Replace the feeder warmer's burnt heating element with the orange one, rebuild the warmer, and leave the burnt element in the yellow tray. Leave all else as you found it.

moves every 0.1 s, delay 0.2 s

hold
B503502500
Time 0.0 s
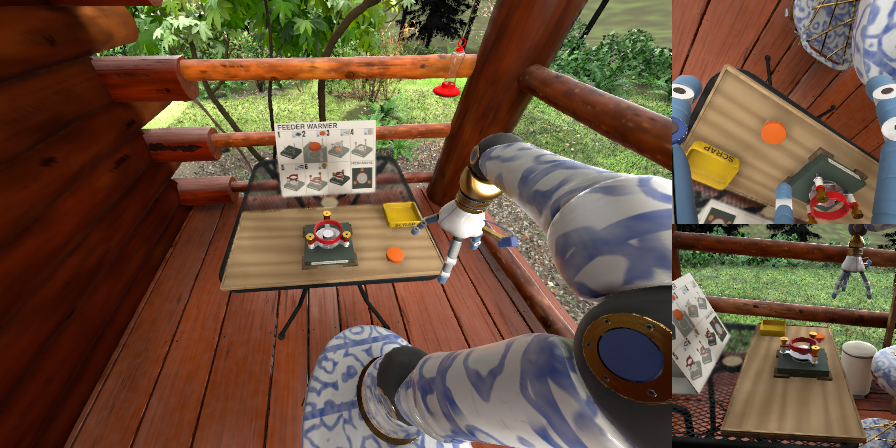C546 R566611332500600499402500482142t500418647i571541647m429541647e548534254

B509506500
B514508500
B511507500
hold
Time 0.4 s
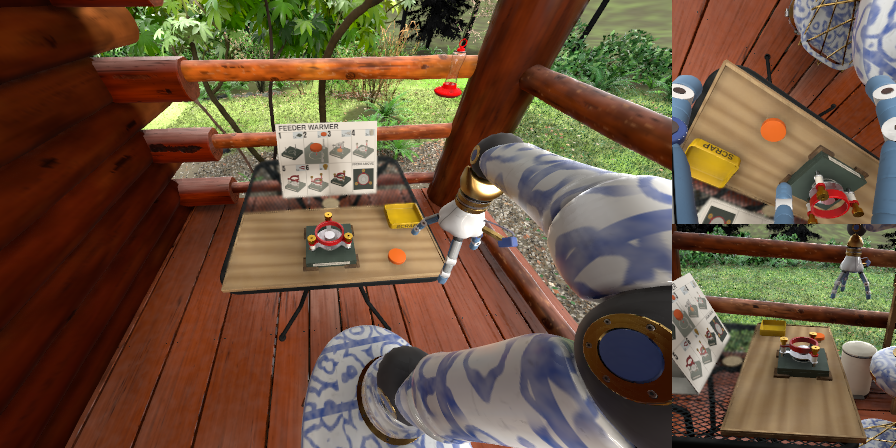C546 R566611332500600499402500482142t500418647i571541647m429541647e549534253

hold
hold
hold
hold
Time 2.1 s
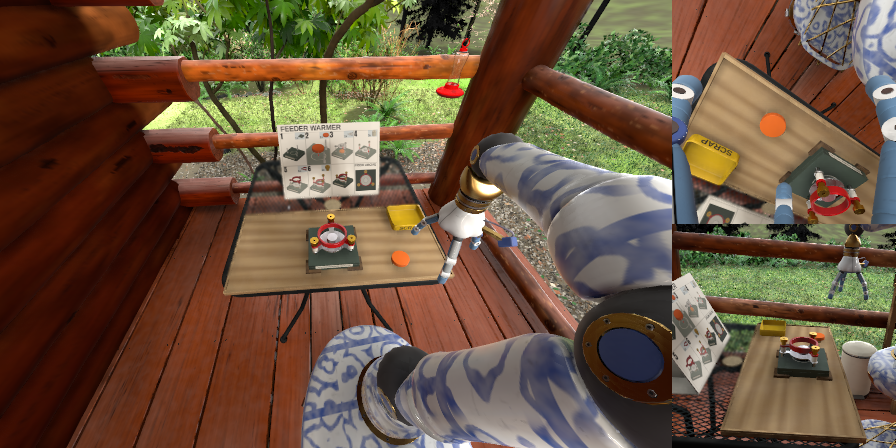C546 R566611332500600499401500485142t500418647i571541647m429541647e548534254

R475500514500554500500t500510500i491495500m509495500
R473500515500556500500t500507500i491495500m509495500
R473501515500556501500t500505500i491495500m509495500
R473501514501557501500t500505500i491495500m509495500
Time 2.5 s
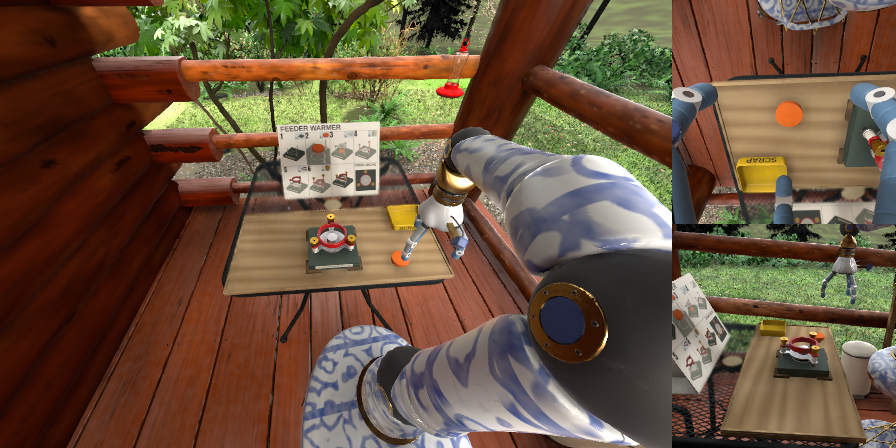C546 R555611337501600499417501555120t500432647i559534647m441534647e542533258

R474501515501557500500t500506500i491495500m509495500
R473502515500556500500t500507500i491495500m509494500
R473503515500556501500t500508500i491494500m509494500
R473503514501557501500t500508500i490494500m510494500
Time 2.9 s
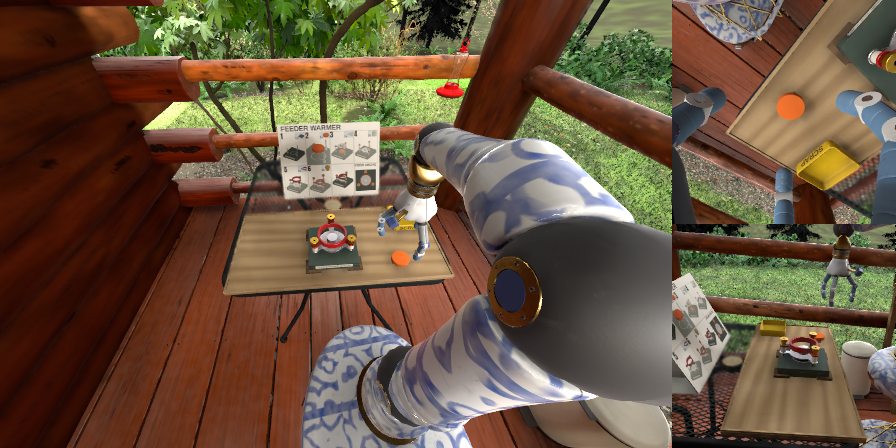C546 R544612344501600499486501599100t500439647i548528647m452528647e538532264

R474503514501557501500t500508500i490494500m510494500
R474504514501557501500t500508500i490494500m510494500
R474506514501557500500t500508500i489494500m511494500
R474507514500557500500t500510500i489494500m511494500
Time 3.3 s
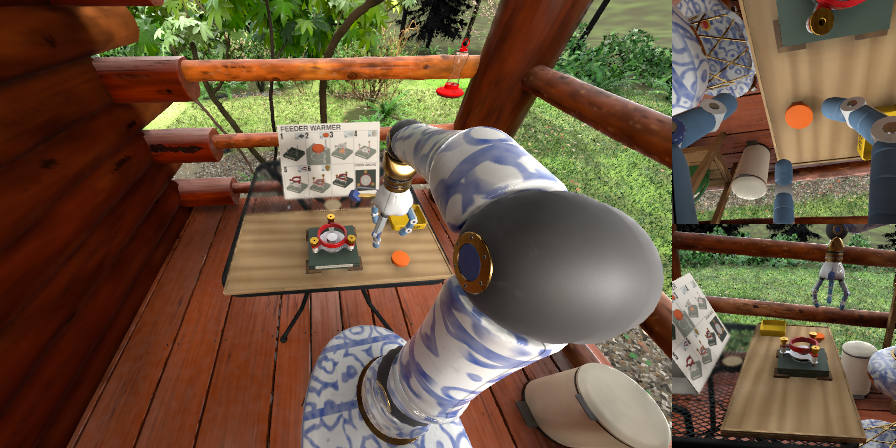C546 R531613351500600499572501569073t500450647i536521647m464520647e534532272

R474508514500557501500t500512500i495497500m505497500
R475511514501557501500t500512500i495497500m505497500
R477513513501556500500t500513499i496498499m504498499
R479517512500556500500t500505499i492495498m508496498
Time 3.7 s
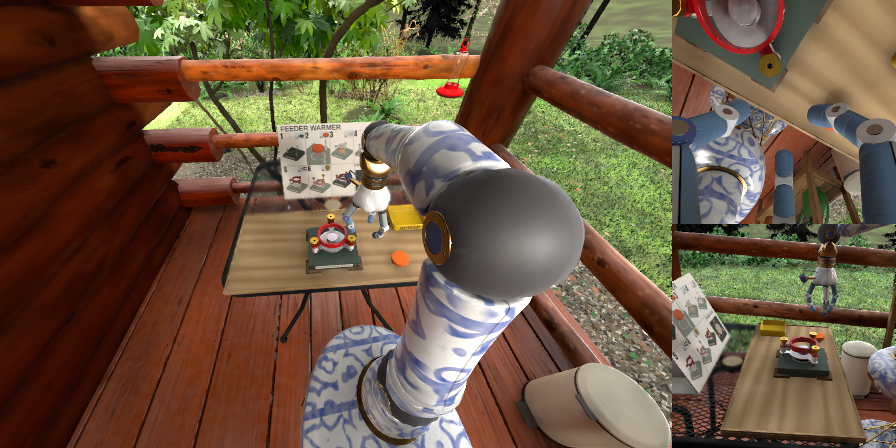C546 R521617356500600499600500502052t500461647i527516647m473516647e531532277

R482520510500556500500t500516494i477487489m523487489
R488521506501549500500t500503500i500500501m500500501
R493519503501539500500t500510497i492495496m508495496e491502506
R497511501501523501500t500496503i512507505m488507505e493501502
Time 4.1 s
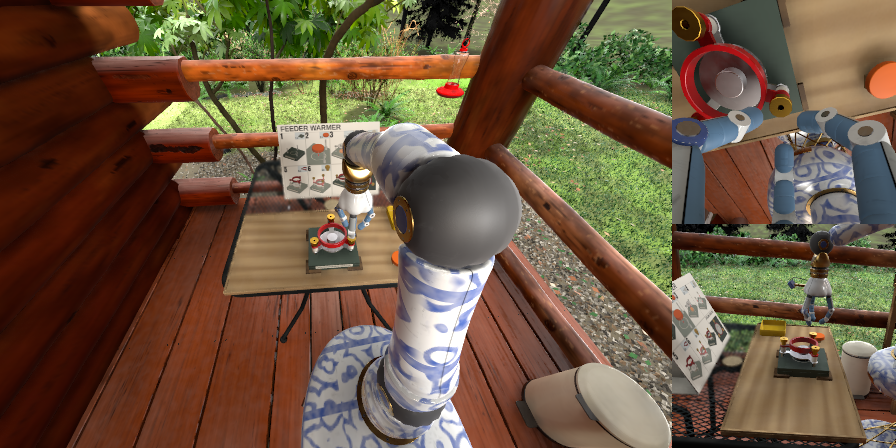C546 R512626361500600499564499423018t500476644i512507642m488507642e525534286

hold
hold
hold
R503505499
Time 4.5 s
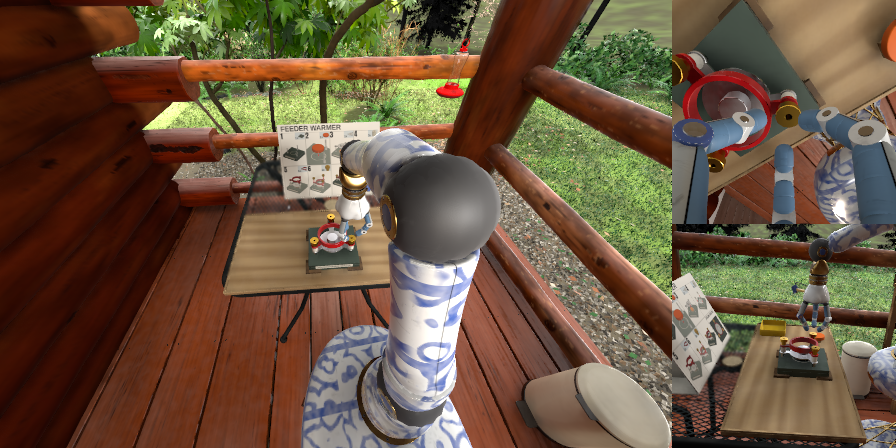C546 R511628361500600499547500412035t500474646i522512646m478512646e523535287

R505511499
R504513499
R501512500t500503500i497499500m503499500
R500507500t500509500i493496500m507496500
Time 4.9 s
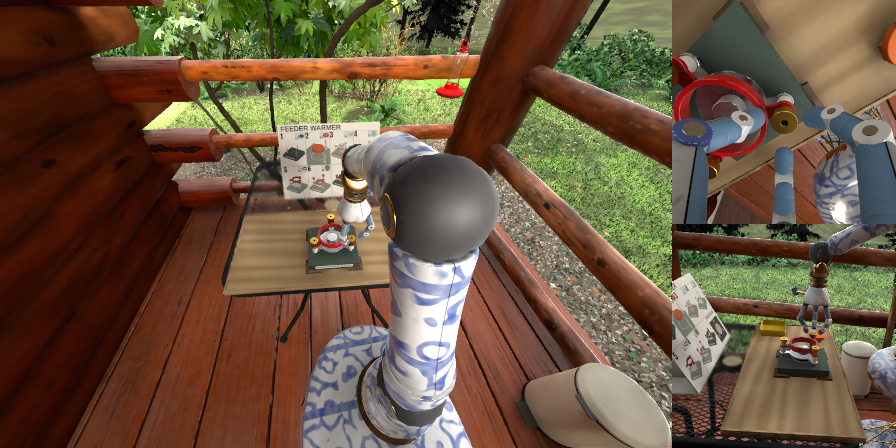C546 R513632361500600499547500412039t500473647i524514647m476514647e523535287

R500503500t500507500i494497500m506496500
Rt500504499i494497498m506496498
Rt500502500i498499500m502499500
Rt500501500i496497500m504498500
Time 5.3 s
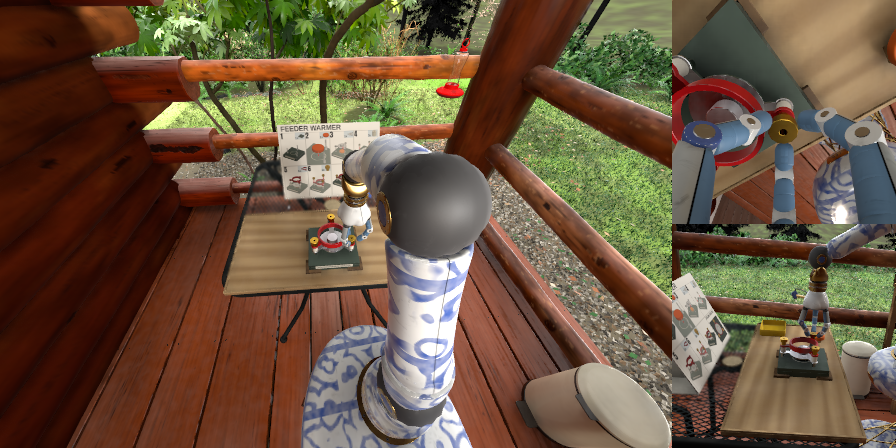C546 R513634361500600499547500412026t500480647i519511647m481511647e523535289

Rt500500501i497498501m499501501
Rt500499500i496498500
Rt500505498i496498498m504497498
Rt500509496i493495495m509494495
Rt500506498i496497497m506496497
Ri494496497m506496497
Rt500506498i493495497m507496497
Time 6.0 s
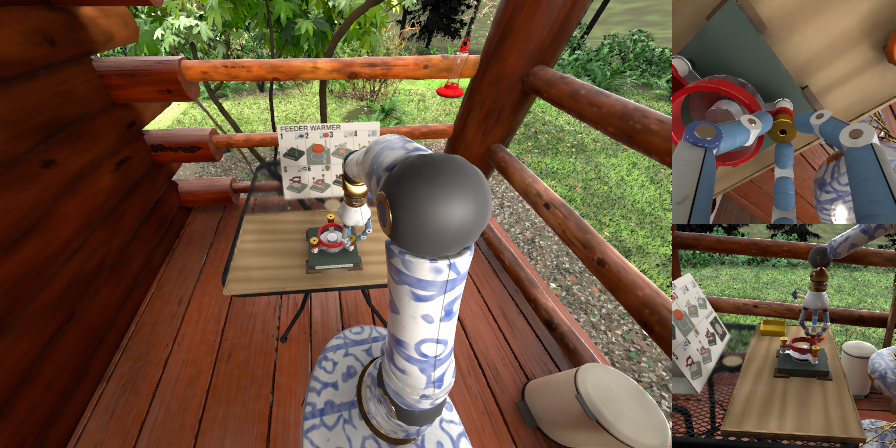C546 R513634361500600499547500412022t500481647i516509646m484510646e523535288

Rt500507497i492495496
R500500500500496500500m508495496
R500500500500475500500
R500499500500453500500t500507497i492494496m509495496
R500499500500442500500t500508497i491493495
R500499499500439500500t500509496i490493494m511494495
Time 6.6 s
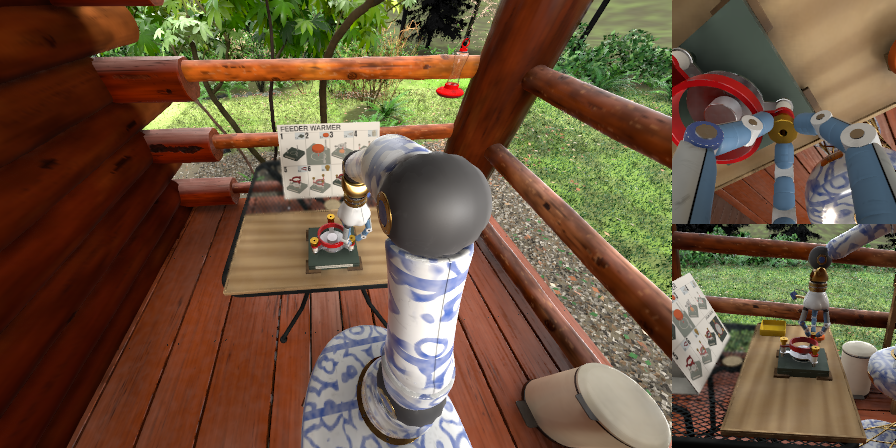C546 R513634361500600499560500420021t500481646i515510646m484509646e523535289

R500499499500439500500i489492494
R500499499500440500500
R500499499500440500500
R500499499500439500500
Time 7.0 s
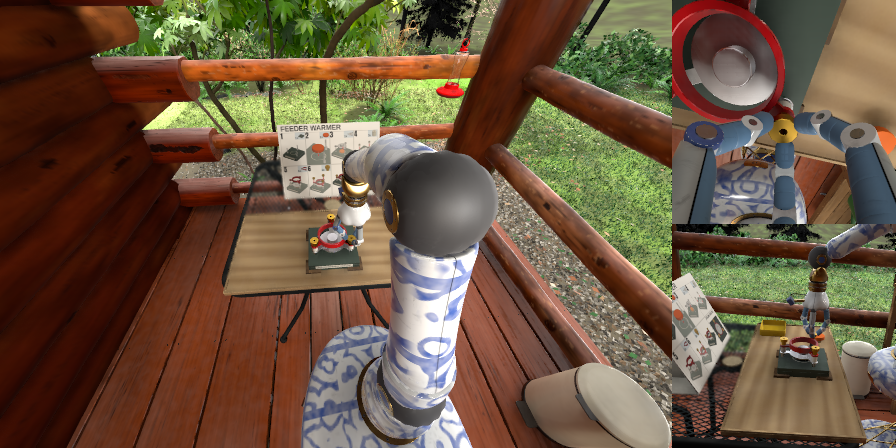C546 R513634361500600499600500495021t500481646i515509646m485510646e524535289

R500499499500439500500
R500499499500440500500
R500499499500440500500
R500500499500440500500
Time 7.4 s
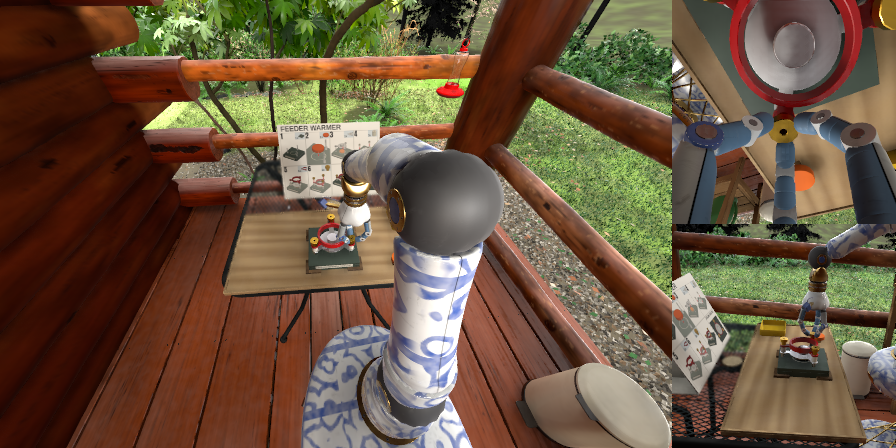C546 R513634361500600499557501582020t500481646i516510646m485510646e526535289

R501500499500439500500
R501499499500439500500
R501499499500440500500
R501500499500440500500
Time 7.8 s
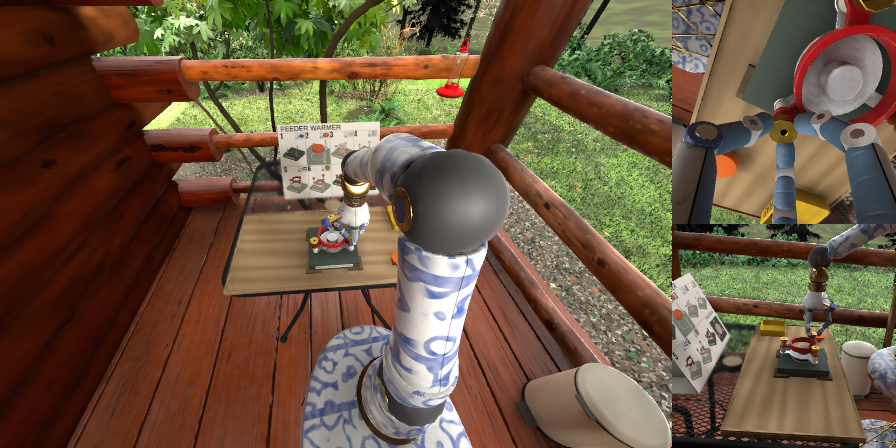C546 R513634361500600500472500596020t500482646i515510646m485510646e527535289

R501500499500439499500
R501499499500439499500
R501499500500440500500
R501500500500440500500
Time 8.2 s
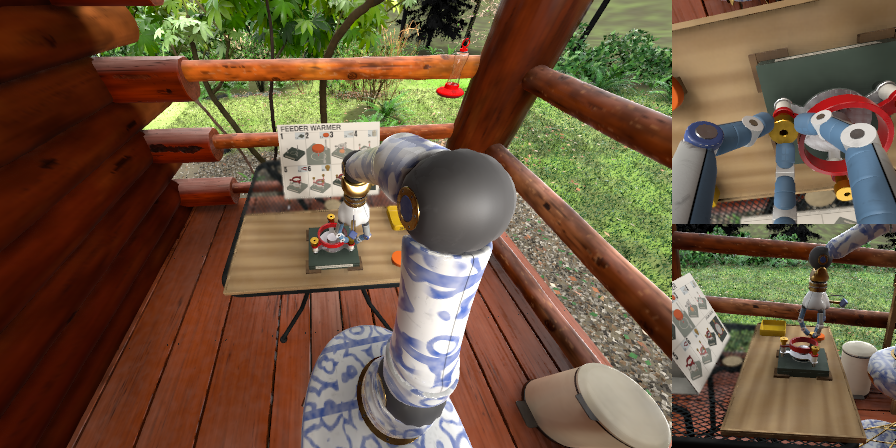C546 R513634361500600500412500548020t500482646i515510646m485510646e528535289

R501500500500440499500
R501500500500440499500t500506498i492493496m508494496
R501500500500440500500t500502499i497498499m503498499
R501499500500448500500t500499500i501500500m500501500
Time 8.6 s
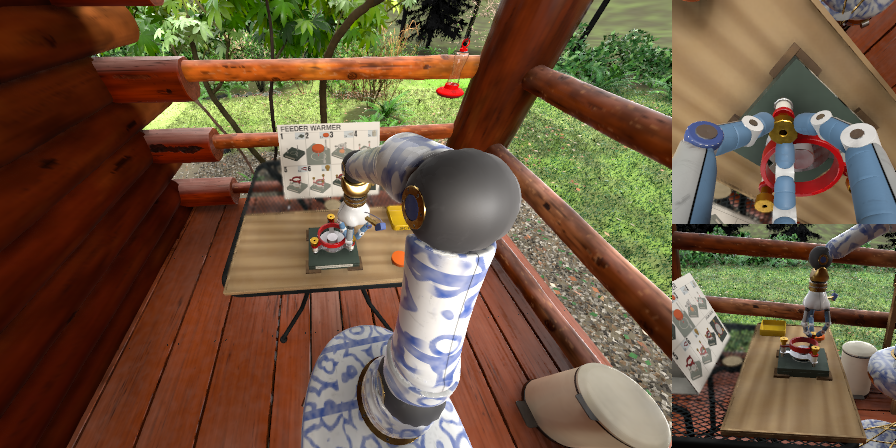C546 R513634361500600499413500451020t500482646i515510646m485510646e530535290

R501499500500489500500t500499500i501501500m499501500
R500498500500534500500t500498500i502500500m499501500
R500499500500556500500t500498500i503501500m499501500
R500499500500560500500t500497500m498500500
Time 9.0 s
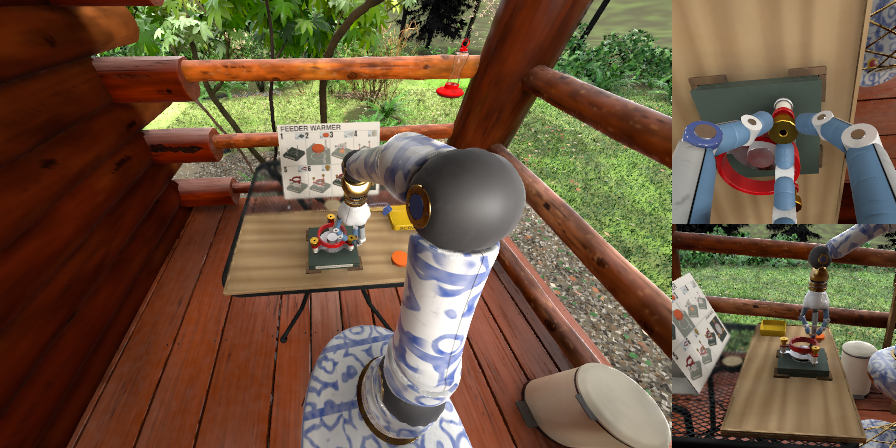C546 R513634361500600499445499416024t500480646i516511647m483511647e530535290

R500500500500560500500t500499500m498500499
R500500500500561500500t500499500i502501500
R500500500500561500500t500499500i502500500
R500500500500560500500m499500500
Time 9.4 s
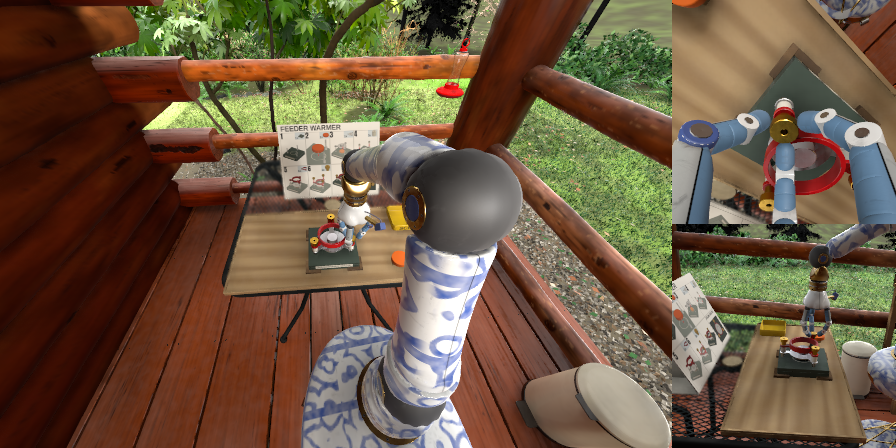C546 R513634361500600500400500498029t500477646i519512647m481512647e529535289

R500500500500560501500
R500500500500560501500
R500499500500560500500
R500499500499561500500
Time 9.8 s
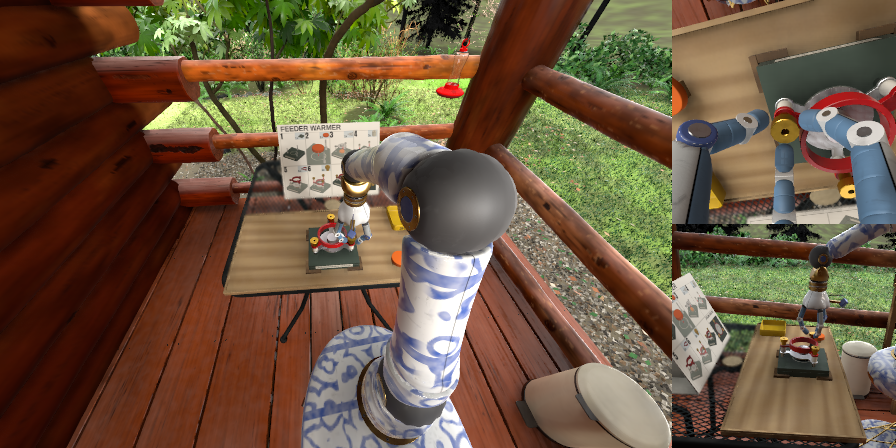C546 R513634361500600500428500569031t500477646i520512647m480512646e528535289

R500500500500560500500
R500500500500560500500
R500500500500560500500
R500500500500560500500
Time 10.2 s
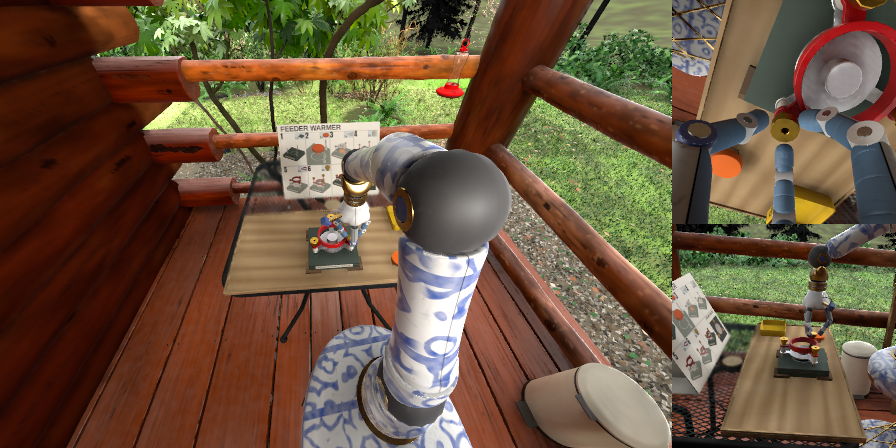C546 R513634361500600499509501600031t500477646i520512647m480512646e527535289

R500500500500560500500
R500500500500561500500
R500500500501561500500
R500499500501560500500
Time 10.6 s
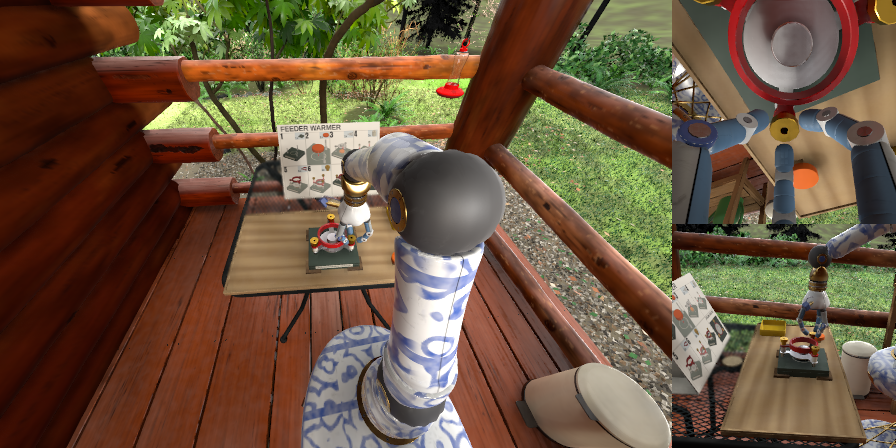C546 R513634361500600499583501555031t500477646i520512647m480512646e526535289

R500500500500560500500
R500501500500560500500t500502500i498499500m501499500
R500501500500560500500t500505500i496497500m503498500
R500500499500556500500
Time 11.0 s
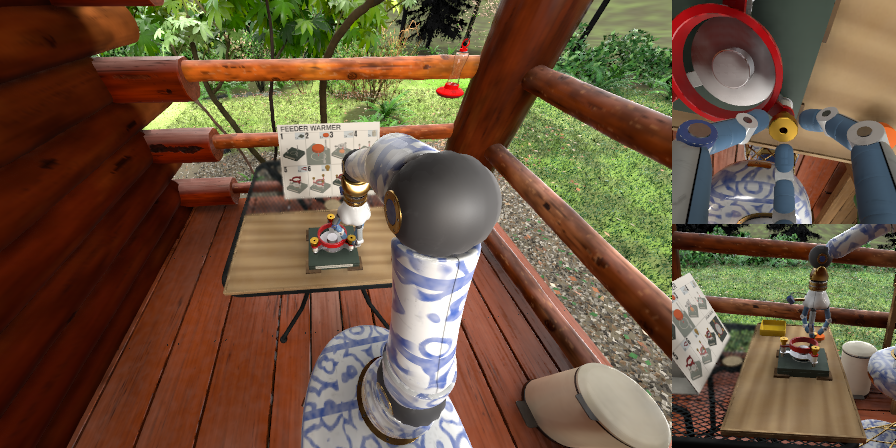C546 R513634361500600499591500459031t500477646i520512647m480512646e524535289

R500500500500536500500t500505500i496497500m504498500
Rt500499500i496498500m504498500
R501500500500502500500i499500500
Rt500504498i496499498m502499499
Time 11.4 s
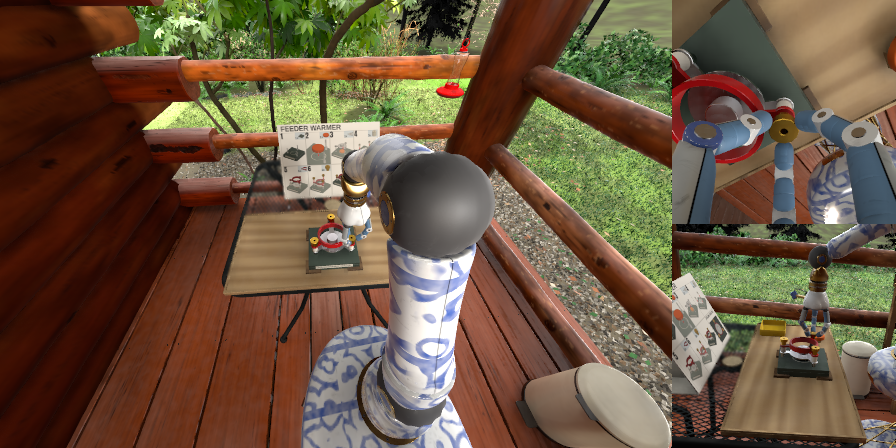C546 R513634361500600499549500413024t500480647i518509647m483510646e523535288

R500500500500496500500t500508497i492496496m506496497
R500500500500475500500
R500500499500452500500t500508497i491495496m508496496
R500500499500442500500t500508497i491495495m510496495
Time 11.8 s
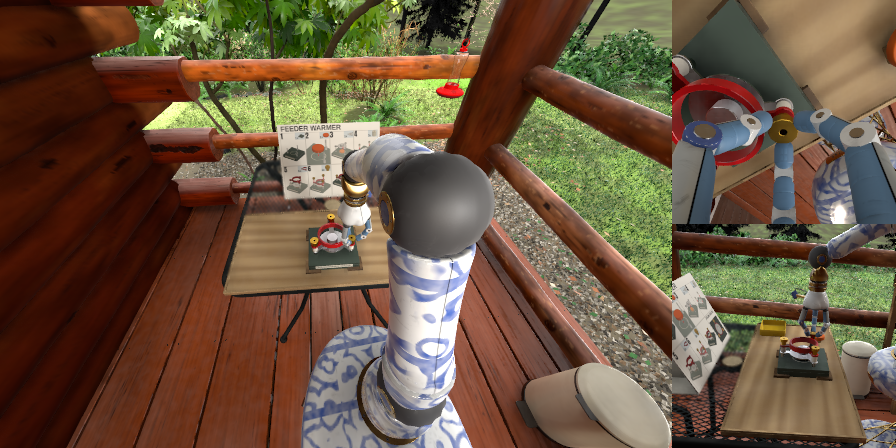C546 R513634361500600499553500415022t500480646i516509647m483509646e524535289

R500500499500440500500t500510497i490494495m511496495
R500500499500439500500t500511496i488494494m511495495
R500500499500439500500m512494495
R501500499500439500500i487494493m511494494
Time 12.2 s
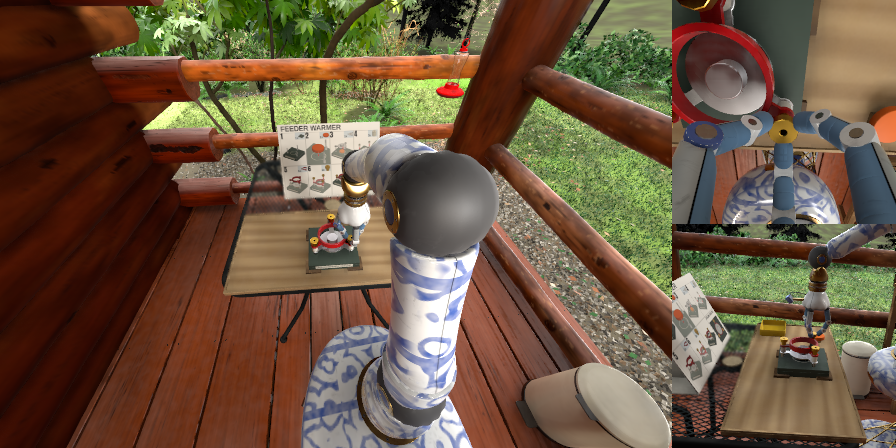C546 R513634361500600499596500473021t500481647i516508646m484509646e525535289

R501500499500440500500
R501500499500440500500
R501500499500439500500
R501500500500439500500
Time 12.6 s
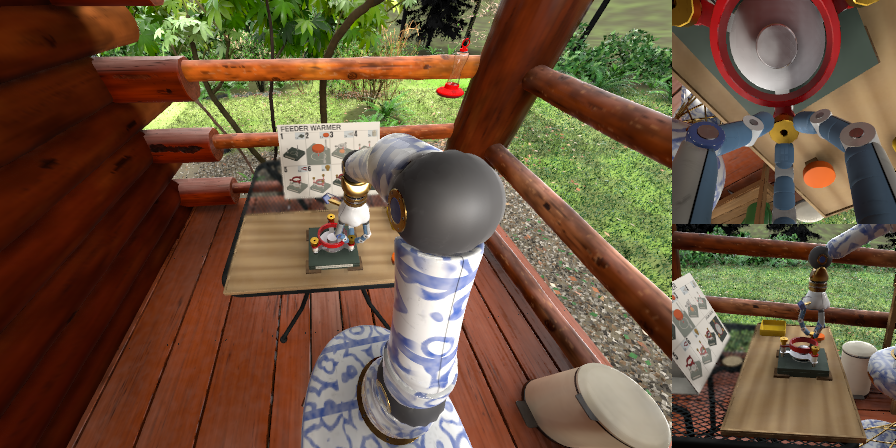C546 R513634361500600500581501558021t500481647i516509646m484509646e526535289

R501500500500440499500
R501500500500440499500
R501500500500439500500
R501500500500439500500
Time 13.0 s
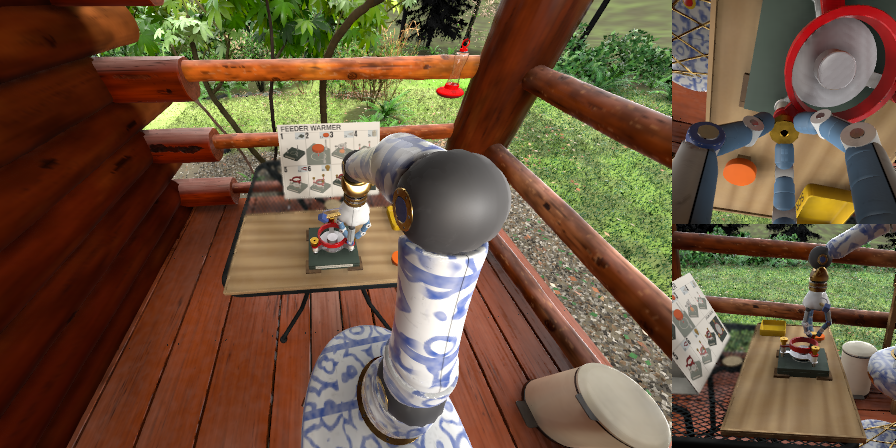C546 R513634361500600499505501600021t500482647i516509646m484510646e527535289

R501500500500440500500
R500500500500440500500
R500500500500440500500
R500500500500439500500
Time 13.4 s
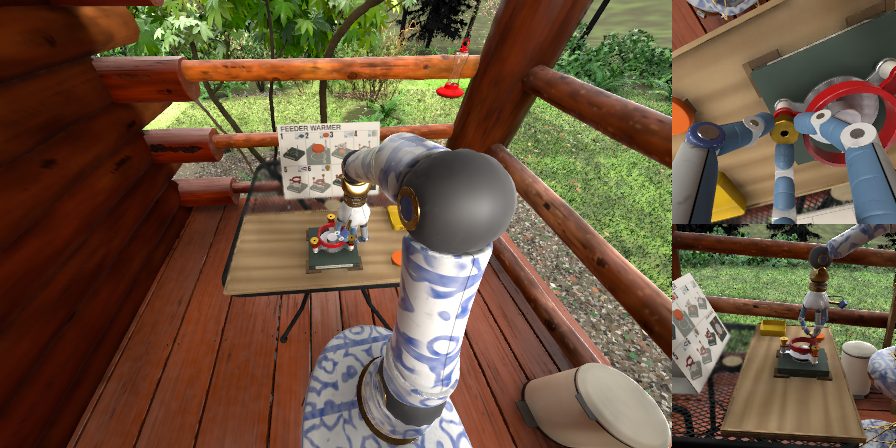C546 R513634361500600499425500566021t500482646i516510646m484510646e528535289

R500500500500439500500
R500500500500440500500
R500500500500440500500t500507497i491494496m510496496
R500500500500439500500t500502499i497498499m503499499
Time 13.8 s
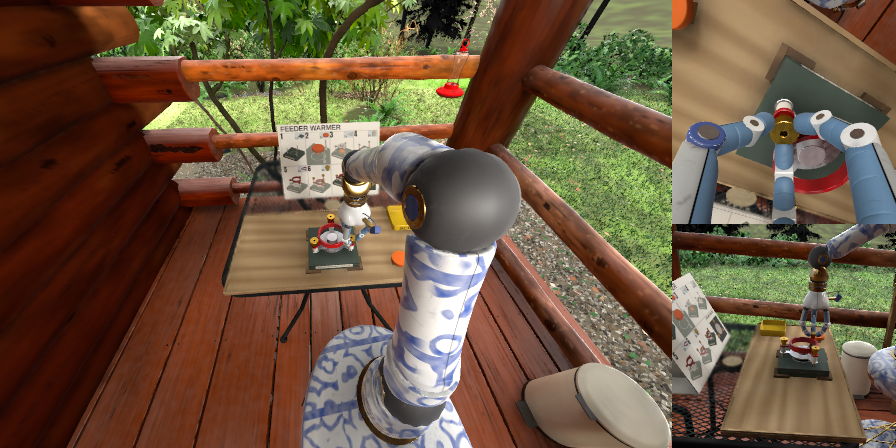C546 R513634361500600499404499472021t500482646i515509646m483510646e530535290

R500499500501447500500t500499500i501500500m499500500
R500499500501489500500t500499500i501501500m499501500
R500499499500534500500t500499500i502501500m499501500
R499499500499556500500t500498500i502501500m498501500
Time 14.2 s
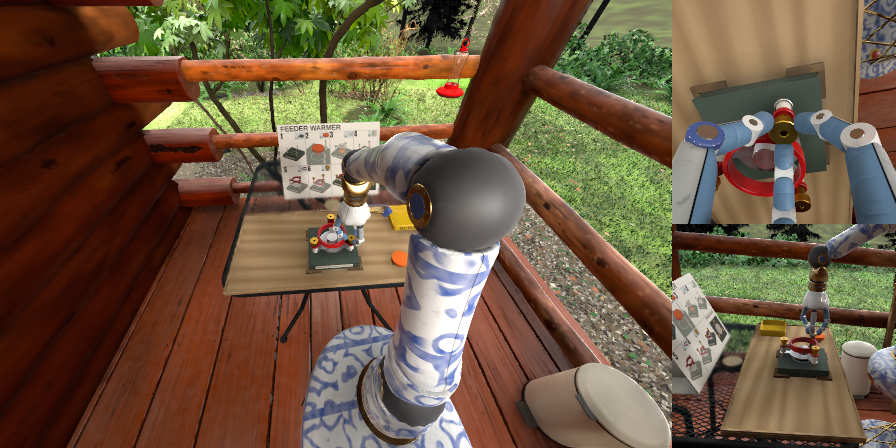C546 R513634361500600500450499413023t500481647i516510646m482510646e531535290

R500499500500561500500t500497500i502502500m497501500
R500499500500561500500
R500499500500561500500t500498500m500501500
R500500500500560500500i501500500
